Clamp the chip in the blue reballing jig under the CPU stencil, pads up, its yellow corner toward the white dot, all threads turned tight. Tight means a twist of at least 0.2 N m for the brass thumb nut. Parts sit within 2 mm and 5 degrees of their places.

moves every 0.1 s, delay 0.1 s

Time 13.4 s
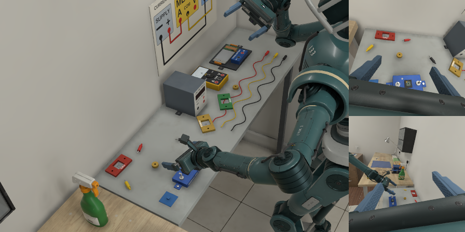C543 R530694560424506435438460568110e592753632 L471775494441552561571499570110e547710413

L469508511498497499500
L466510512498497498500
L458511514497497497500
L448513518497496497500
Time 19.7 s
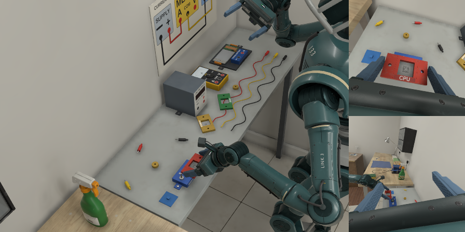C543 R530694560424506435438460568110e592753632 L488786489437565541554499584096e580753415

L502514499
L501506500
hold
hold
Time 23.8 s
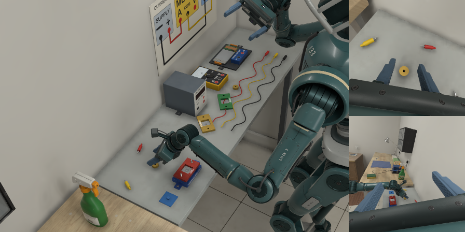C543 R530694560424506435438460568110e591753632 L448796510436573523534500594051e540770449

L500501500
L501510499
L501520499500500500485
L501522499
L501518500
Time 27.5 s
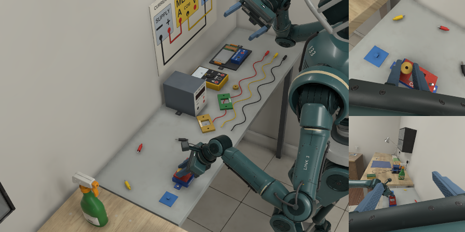C543 R530694560424506435438460568110e591753632 L473794490434573517524499597025e562766428

L500506500
hold
hold
hold
L500501500500500500514
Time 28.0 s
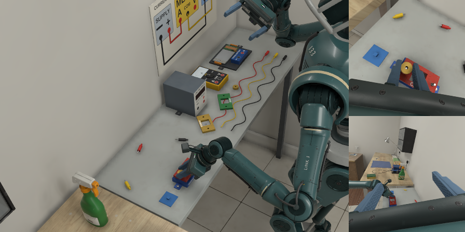C543 R530694560424506435438460568110e591753632 L473796490434573517524499597025e563766428

L500501500500500499500
L500501500499499492500
L500500499499496485500
L500501499499491476500
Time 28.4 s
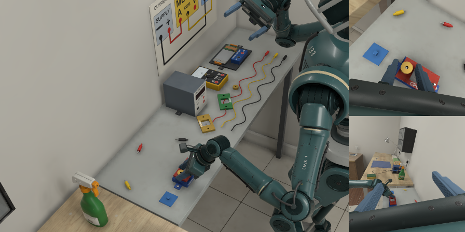C543 R530694560424506435438460568110e591753632 L473796490442580515521497598039e558765429

L501502498499486470500
L502502499500478467500
L503504500500470467500e457491528
L504504500500463472500e461480517
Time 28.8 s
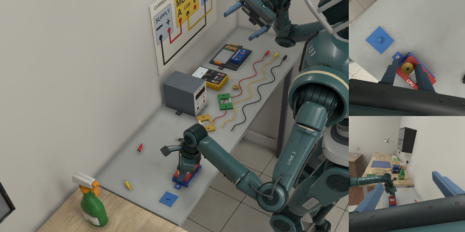C543 R530694560424506435438460568110e591753632 L474798490481598505488493599039e540764440

L502502498499458479500e469476507
L502502499500455489500e482483502
L500500500500452496500
L500500500500452500500e499499500
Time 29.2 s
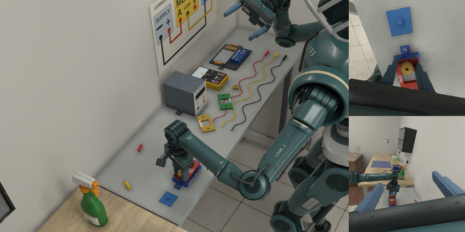C543 R530694560424506435438460568110e592753632 L475798489500600500429500571039e532757442

L500500500500453500500
L500500500500453500500e499497498
L500501500500454500500
L500500500500462500500
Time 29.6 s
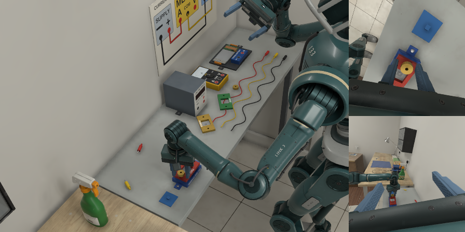C543 R530694560424506435438460568110e591753632 L475798489500600500401500510039e532757442

L500500500500473500500
L500500500500485500500
hold
hold
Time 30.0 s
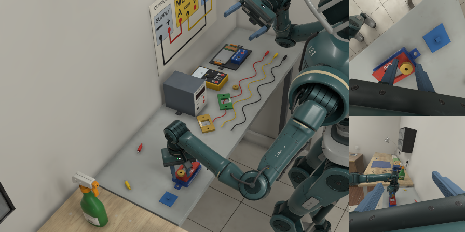C543 R530694560424506435438460568110e591753632 L475798489500600501401500484039e532759443

hold
L500499500500500500492
L500498501500504500480
L500499501500524500500
L500500500500546500500
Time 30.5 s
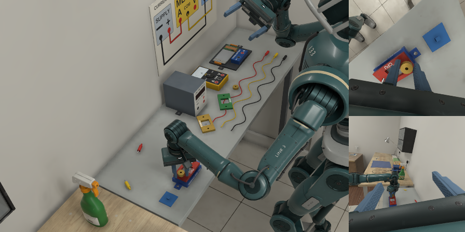C543 R530694560424506435438460568110e591753632 L475798490500600500400500498026e532757442

L500500500500557500500
L500501500500558500500
L500501500500558500500
L500501500500559500500
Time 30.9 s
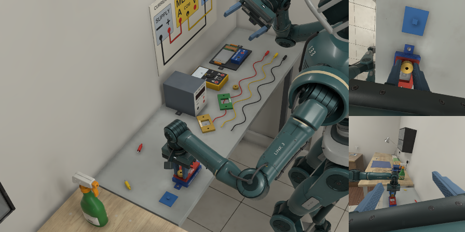C543 R530694560424506435438460568110e592753632 L475798490500600500431500573025e530752439

L500501500500559500500
L500501500500559500500
L500501500500559500500
L500501500500559500500
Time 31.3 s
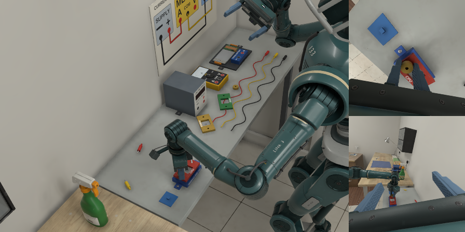C543 R530694560424506435438460568110e592753632 L475798490500600500511500599025e528747437

L500501500501559500500
L500501500501559500500
L500501500500559500500
L500501500500559500500
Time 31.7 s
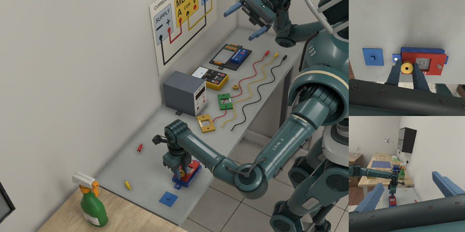C543 R530694560424506435438460568110e592753632 L475798490500600500582500557025e528744436

L500501500500559500500
L500501500500559500500e499498500
L500501500500558500500
L500501500500558500500
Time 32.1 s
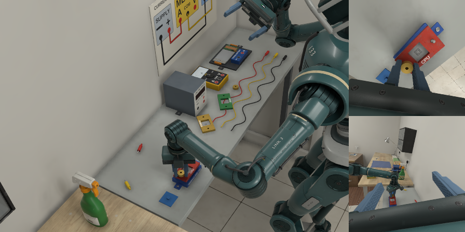C543 R530694560424506435438460568110e592753632 L475798490499600500597501475025e527742435

L500501500500559500500
L500501500500559500500
L500501500500559500500
L500501499500559500500
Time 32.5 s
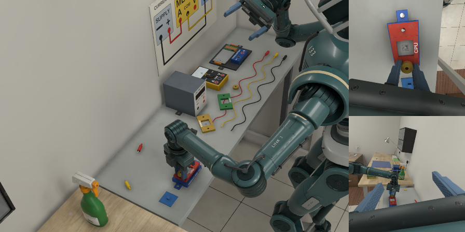C543 R530694560424506435438460568110e592753632 L475798490500600500545501410025e526740435

L500501499500559500500
L500501500500555500500
L500501500500536500500
hold
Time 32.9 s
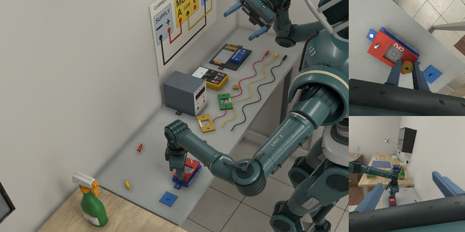C543 R530694560424506435438460568110e592753632 L475798490500600500474500403025e526738434

hold
hold
L500501499500475500510
L500501499500451500506
